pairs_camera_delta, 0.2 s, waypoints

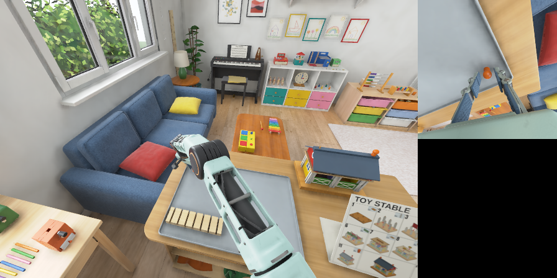R -91 173 1003, 16 55 82, -88 -29 37, 39. Base. Camera 810, 0 -77 -63

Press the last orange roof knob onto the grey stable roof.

position x=+0 y=+3 z=+3 rotation rx=+0.1 ry=+0.0 rz=+0.0
